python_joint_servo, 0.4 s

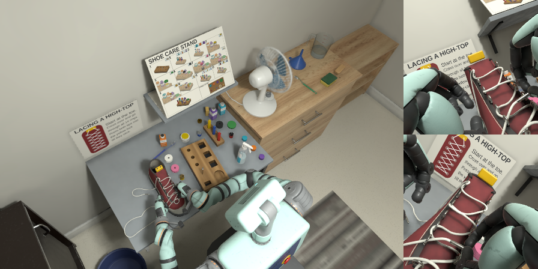R joints 52 15 -61 109 28 -114 123, 491 60 106, 35 19 -92, 94 -12 33, 0, tips 14 32 90, 16 44 92, 5 37 55. L joints 4 21 -11 126 37 -45 35, 490 137 113, 46 -53 -71, -83 2 -55, 6, tips 15 -26 90, 15 -53 92, 5 -37 62. Torso joints 233. Base. Camera -18 365 1505, 42 -36 -83, -62 -78 3
right.servo_j([0.914, 0.254, -1.067, 1.901, 0.484, -1.991, 2.150])
right.gripper.move(0.000)
right.move_thumb(0.014, 0.032, 0.090)
right.move_index(0.016, 0.044, 0.092)
right.move_middle(0.005, 0.037, 0.055)
left.servo_j([0.078, 0.368, -0.192, 2.196, 0.645, -0.791, 0.604])
left.gripper.move(0.006)
left.move_thumb(0.015, -0.026, 0.090)
left.move_index(0.015, -0.053, 0.092)
left.move_middle(0.005, -0.037, 0.062)
torso.move(0.233)
base.move(0.000, 0.000, 0.000)

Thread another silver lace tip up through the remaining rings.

right.servo_j([0.919, 0.397, -1.206, 1.968, 0.148, -1.663, 2.234])
right.move_thumb(0.015, 0.035, 0.089)
right.move_index(0.016, 0.040, 0.089)
left.servo_j([0.137, 0.289, -0.196, 2.270, 0.535, -1.111, 0.722])
left.move_thumb(0.015, -0.025, 0.091)
